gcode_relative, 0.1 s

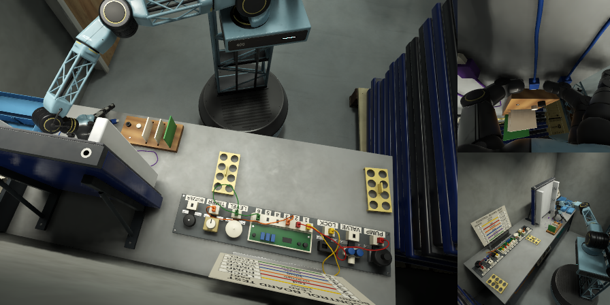R 372 -684 10, -12 51 -85, -99 -1 13, 33, tips 0 -29 158, 30 125 156, 0 27 160, -30 125 157. Base. Camera 993 -209 1140, -36 3 -93, 15 99 -3

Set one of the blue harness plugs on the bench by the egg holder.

G91 G1 X0.0 Y0.0 Z0.0 A0.0 B0.0 C0.0 S30.2
M100 (thumb) 0.0 2.4 0.6
M100 (middle) 0.0 -3.1 0.1
